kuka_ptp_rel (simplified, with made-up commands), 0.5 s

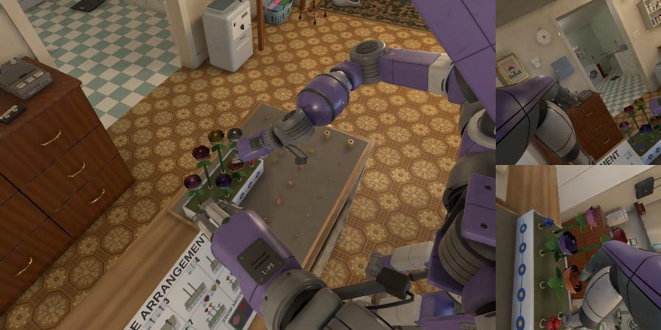R joints 91 27 -91 103 26 -66 36, 553 -15 162, 38 -31 -87, 71 70 6, 34, tips 15 15 124, 13 84 125, 6 43 74, -10 40 66. L joints 104 116 -52 124 125 -52 -6, 342 350 501, 40 -27 -88, -83 29 -47, 96, tips 15 12 123, 21 -106 124, 4 -106 125, -13 -107 122. Torso joints 486. Base. Camera 223 503 909, 33 -52 -78, -88 -46 -7

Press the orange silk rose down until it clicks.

R: PTP_REL {A1 1.10, A2 -0.22, A3 0.89, A4 0.58, A5 1.49, A6 -1.23, A7 -0.68}
R: GRIP(28.2)
R: SET_index({index_x 1.3, index_y -3.2, index_z -0.1})
L: PTP_REL {A1 0.17, A2 0.25, A3 -0.09, A4 0.17, A5 0.16, A6 -0.01, A7 -0.09}
